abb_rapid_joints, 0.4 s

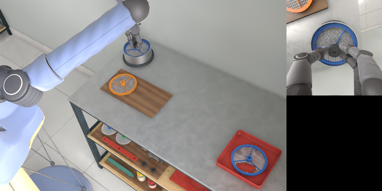R joints -63 136 46 95 -64 16 87, 809 -403 108, 0 0 -100, 63 78 0, 30, tips 0 -28 175, 15 23 177, -15 25 177. Torso joints 662. Base. Camera -594 -1149 1458, 58 31 -75, 35 -93 -12
MoveAbsJ [-63.2,136.4,46.1,95.2,-63.8,16.3,86.9], vmax, fine, tool0;
g_MoveTo 30.0;
Set_thumb [0.0,-28.1,175.5];
Set_index [15.2,23.3,176.7];
Set_middle [-15.2,25.3,177.3];
Set_torso [661.6];
Set_base [0.0,0.0,0.0];

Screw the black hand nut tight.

MoveAbsJ [-62.9,136.4,45.6,95.1,-63.1,16.8,102.0], vmax, fine, tool0;
g_MoveTo 15.0;
Set_thumb [0.0,0.5,163.5];
Set_index [15.2,6.3,170.7];
Set_middle [-15.2,4.5,170.1];
Set_base [0.1,-0.1,0.0];
